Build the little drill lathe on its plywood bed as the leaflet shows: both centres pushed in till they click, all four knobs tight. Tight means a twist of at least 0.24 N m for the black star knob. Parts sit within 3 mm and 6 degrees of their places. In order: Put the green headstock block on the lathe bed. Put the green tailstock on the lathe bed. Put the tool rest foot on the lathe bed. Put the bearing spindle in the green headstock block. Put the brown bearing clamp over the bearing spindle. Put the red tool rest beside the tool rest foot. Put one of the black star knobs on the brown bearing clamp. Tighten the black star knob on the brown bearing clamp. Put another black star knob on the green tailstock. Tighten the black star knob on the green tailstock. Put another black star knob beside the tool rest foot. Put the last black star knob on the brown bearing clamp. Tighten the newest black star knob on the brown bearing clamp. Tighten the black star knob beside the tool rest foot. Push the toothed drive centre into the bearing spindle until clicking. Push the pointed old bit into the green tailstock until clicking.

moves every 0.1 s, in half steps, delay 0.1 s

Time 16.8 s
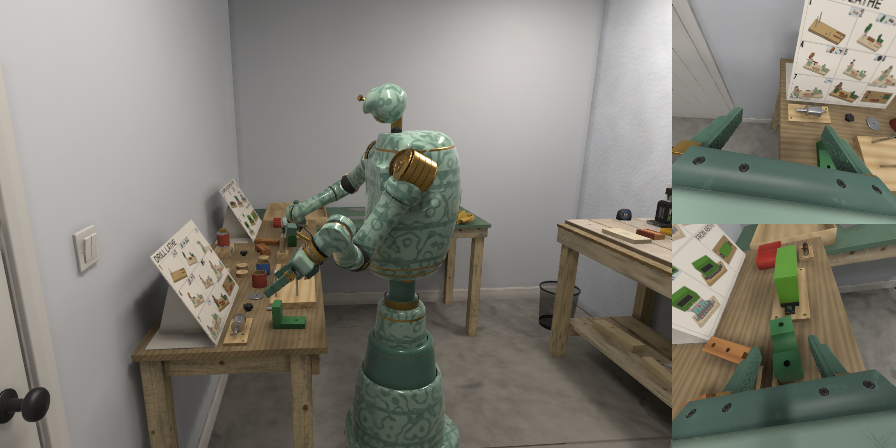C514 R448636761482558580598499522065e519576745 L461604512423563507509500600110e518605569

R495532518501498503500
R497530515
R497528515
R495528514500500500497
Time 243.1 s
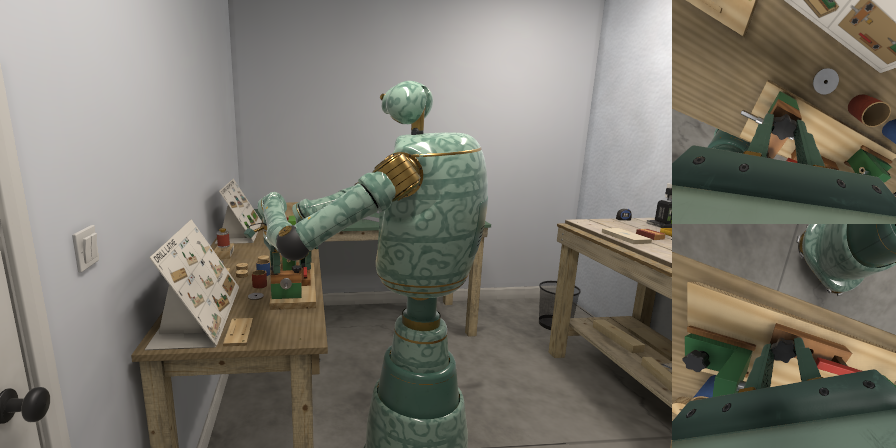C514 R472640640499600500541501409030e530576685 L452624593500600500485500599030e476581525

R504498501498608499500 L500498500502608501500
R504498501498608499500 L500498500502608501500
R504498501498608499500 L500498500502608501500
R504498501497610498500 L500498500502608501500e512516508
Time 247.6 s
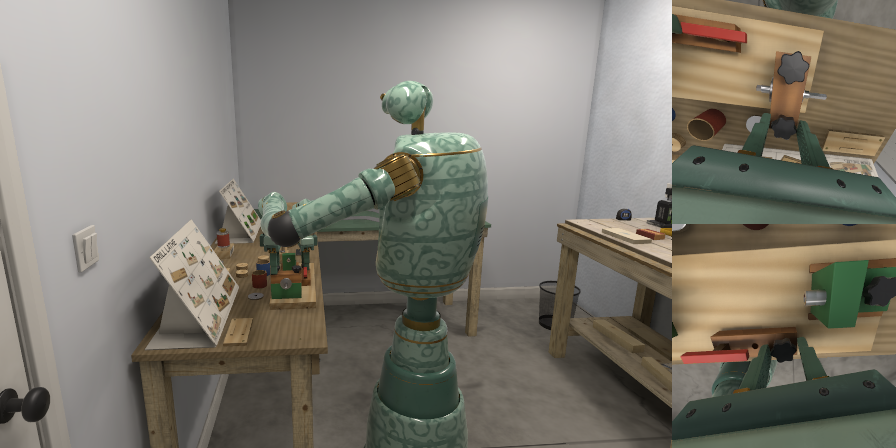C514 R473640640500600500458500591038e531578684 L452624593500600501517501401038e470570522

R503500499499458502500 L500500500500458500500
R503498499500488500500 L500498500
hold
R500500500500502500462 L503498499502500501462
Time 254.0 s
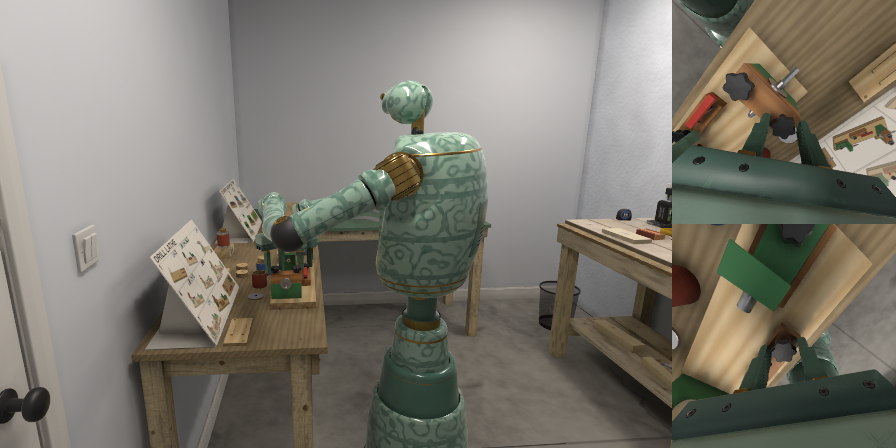C514 R473640640500600500546500589038e531577685 L452624593500600501433500426038e472573523

R500498500499392502500 L501498498500390500500
R500498500499392502500 L500498500500392500500e496490499
R500500500502390501500 L500498500500392500500
R503500499502390501500 L502500501500392500500
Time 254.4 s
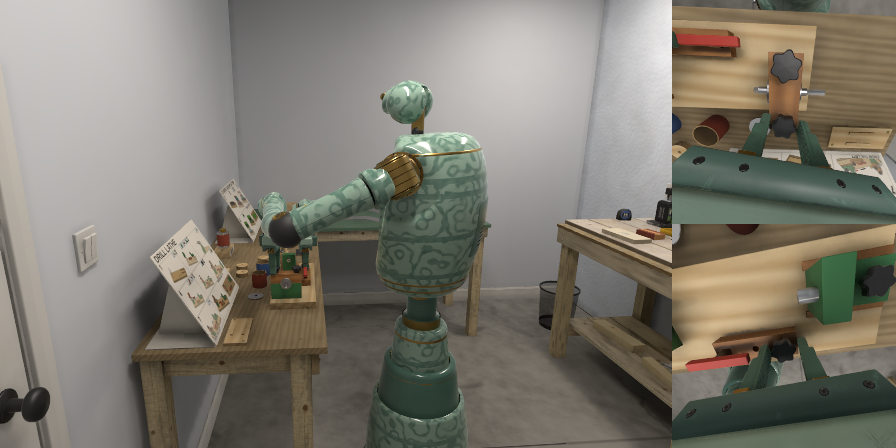C514 R473640641499600500467500594038e531578685 L452624593499600500507500400038e471570522

R501498498500416500500 L500498500500416500500
R500498500500460500500 L501500498500458500500
R500500500
hold
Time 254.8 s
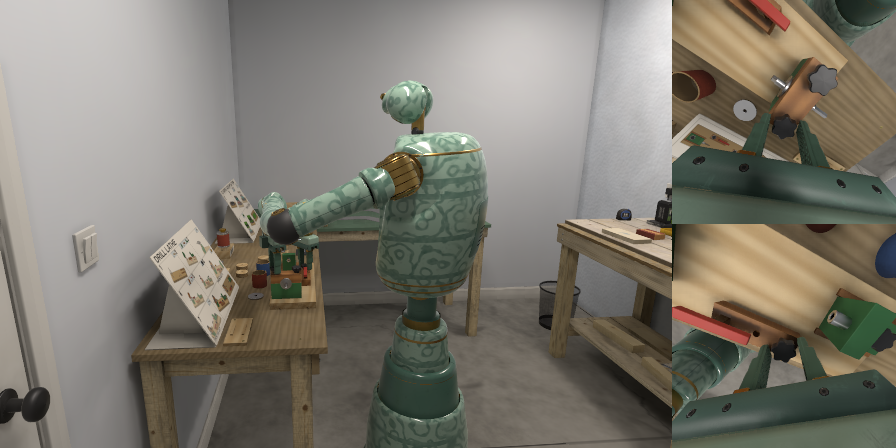C514 R473640641499600500434500575038e531578684 L452625593499600500544500410038e470569522

R503500499500500500462 L502498501500502500462
hold
hold
hold
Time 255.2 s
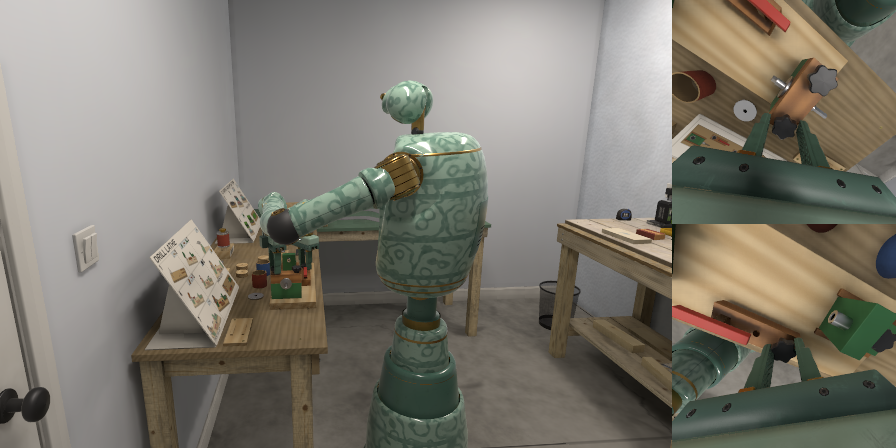C514 R473640641499600500434500575030e531578684 L452624593499600500544500410038e470569522

R500498500
hold
hold
hold
R500498500500524500500 L500500500502524501500
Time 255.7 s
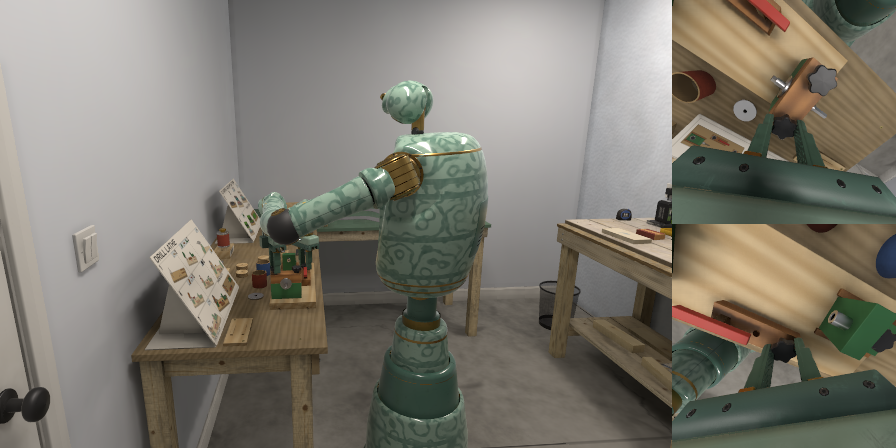C514 R473640641499600500434500575030e531578684 L452624593499600500544500410030e470569522

R500498500500568500500 L500500500502566501500
R500498500500598500500 L500500500500596500500e507518500
R500498500498606499500 L500500500500606500500
R500498500498608499500 L500500500500608500500
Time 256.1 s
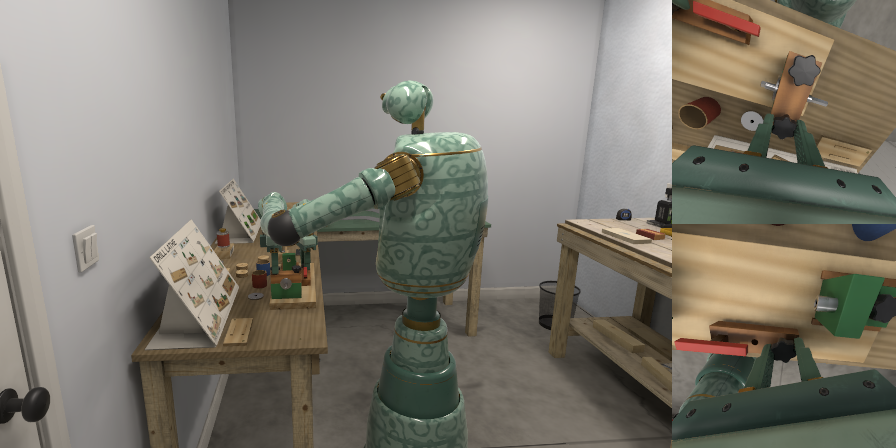C514 R473640640499600500480500598030e531578685 L452624593499600500494500400030e471571522

R500498500500608500500e503502499 L500500500500610500500
R500498500500608500500 L501500498500608500500
R500498500499608502500 L501500498500608500500
R502498501499608502500 L501500498500608500500e508516503
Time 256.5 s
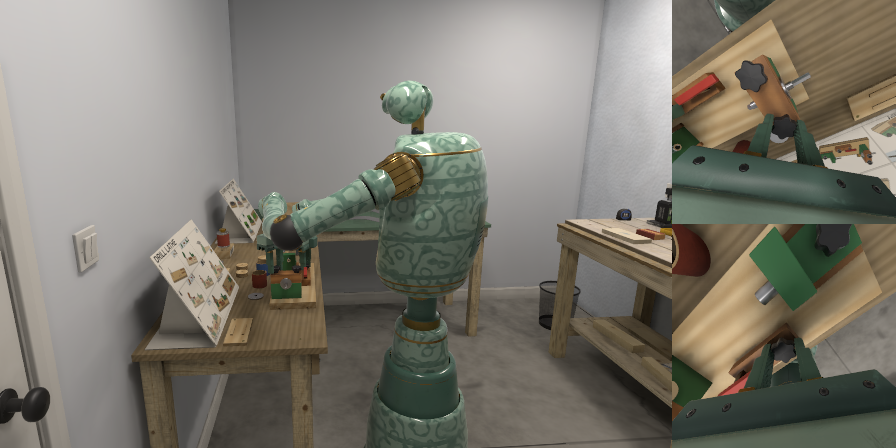C514 R473640640499600500557500582030e531578684 L452624593499600500424500435030e472574523

R502498501498608499500 L500500500500608500500
R502498501498610499500 L500500500500608500500
R502500501500610500500 L501500498500608500500
R502500501500608500500 L501500498500608500500e508516503
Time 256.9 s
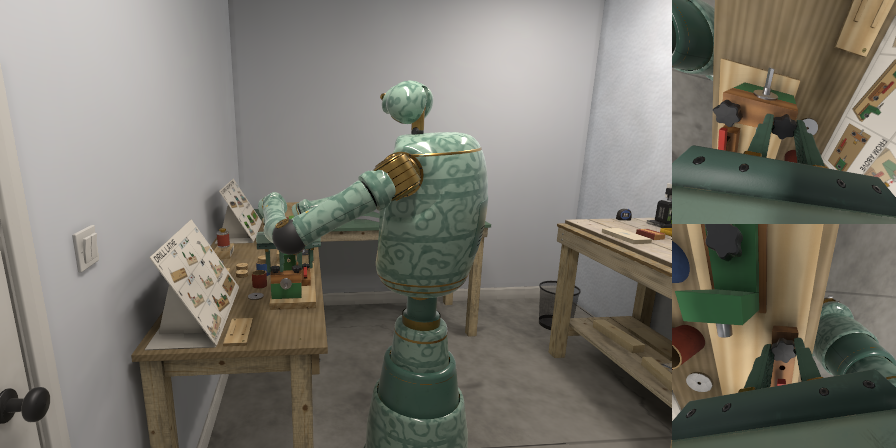C514 R473640640500600499599501515030e530577685 L452625593499600501401499510030e474576523

R502500501500608500500 L500500500500610500500
R502500501500608500500 L500500500500610500500
R503498502500608500500 L500500500500608500500
R503498502500608500500 L500500500500608500500e509516504
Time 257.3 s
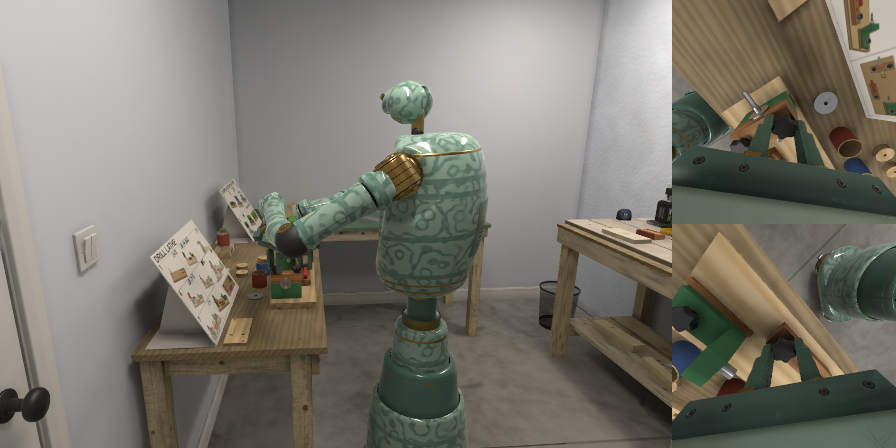C514 R473640640499600500585501448030e530577685 L452625593499600501431499573030e475579524

R503498502498608499500 L500500500500608500500
R503500502498608499500 L500500500499608502500
R503500502499608497500 L500500500499608502500
R504500501499608497500 L500500500500608500500e511516505
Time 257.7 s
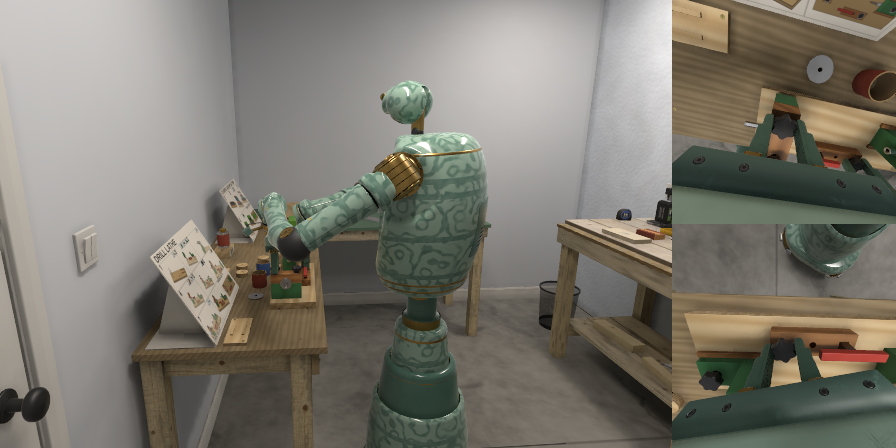C514 R473640640498600500512500401030e530575685 L452625593500600501515499599030e476582525

R504500501498608499500 L500500500500608500500
R503500499498608499500 L500500500502608501500
R503500499498608499500 L500500500502608501500
R503500499498608499500 L500500500500608500500e512518508
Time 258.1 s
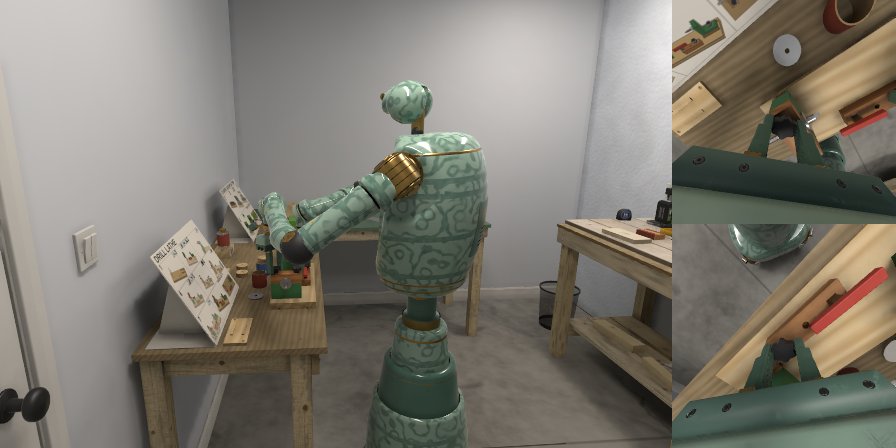C514 R473640641499600500437500423030e529574686 L452625593500600501581500558030e478585526

R503500499498608499500 L500500500500608500500
R503498499497586501500 L500500500500586500500
R503498499500542500500 L500500500502542501500
R503498499500510500500
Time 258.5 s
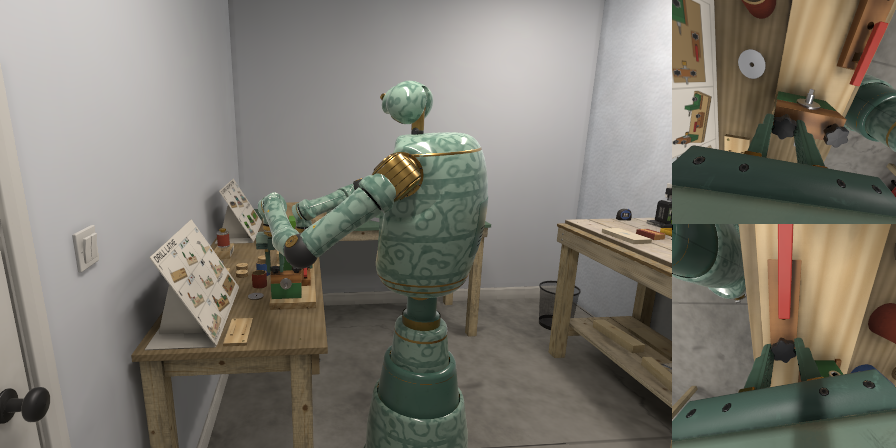C514 R473640641499600499402499479030e529573686 L452625593500600500600500494030e480587527

hold
L500498500499500502500
hold
hold
R503498499500500500510 L500500500500500500510
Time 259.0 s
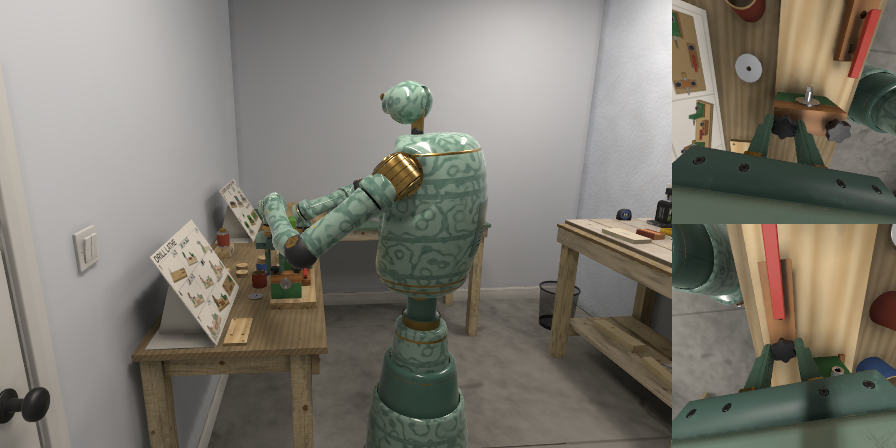C514 R473640641499600500402499481030e529573686 L452625593500600501600500493030e480587527

R503498499500500500508 L500500500500500500508
hold
hold
R500500500500474500500 L502498501500476500500
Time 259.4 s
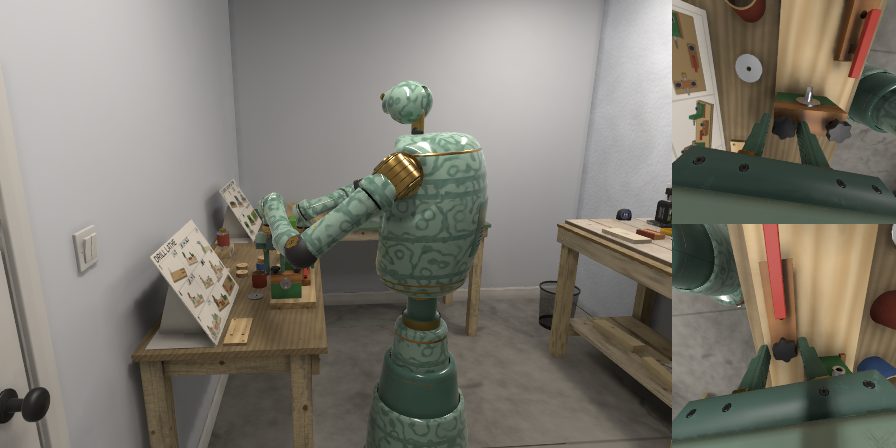C514 R473640641499600500402499481040e529573686 L452625593500600501600500493038e480587527

R500500500500432500500 L503498499500432500500
R501500498499402502500 L501498498500402500500e494490494
R501498498499392502500 L500500500500392500500
R500498500502392501500 L500498500500392500500
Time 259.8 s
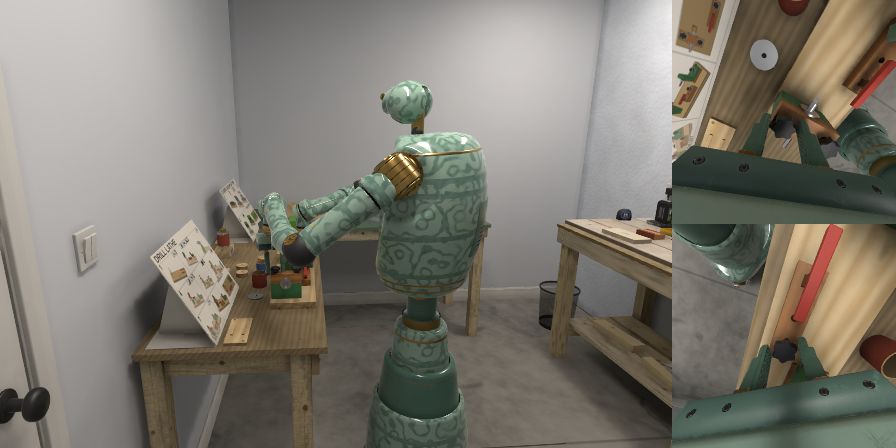C514 R473640640499600499432499427038e530574686 L452625593500600501585500553038e479585526

R500500500502392501500 L501498498500392500500
R500500500500392500500 L501500498500392500500e493492496
R502500501500392500500 L500500500500392500500
R503500499502392501500 L502500501500392500500
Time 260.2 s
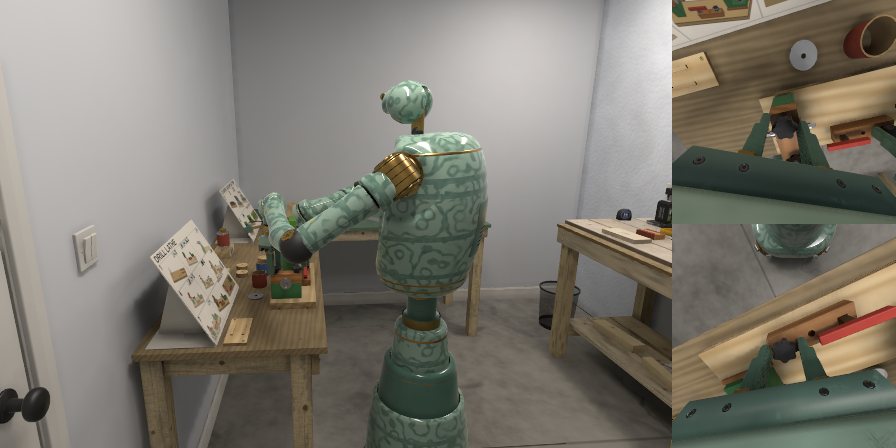C514 R473640641499600499505499400038e530575686 L452625593500600501521499598038e477582525

R501498498502392501500 L500498500500392500500
R500498500500392500500 L501498498500392500500e493488496
R500500500500392500500 L501498498500392500500
R500500500502392501500 L502498501500392500500
